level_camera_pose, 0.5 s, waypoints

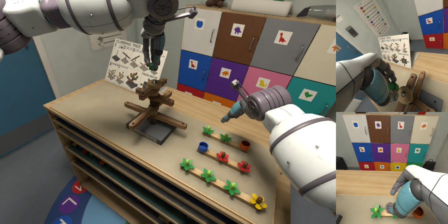R 278 420 555, -36 87 34, 70 1 71, 13, tips 21 35 153, 23 81 155, 9 55 93. L -42 241 637, 0 100 0, 41 0 -91, 24, tips 22 -35 153, 34 -79 154, 9 -79 155. Base. Camera 572, 4 59 80, 100 -7 0
R570605389464587534570501571013t500500500i500500500m500500500 L490560409500600500541500409024t500500500i500500500m500500500 B500500500

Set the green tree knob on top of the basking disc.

R570605389464587534571501571013 L491566408500600500541500409009t500491498i499503499m500506498
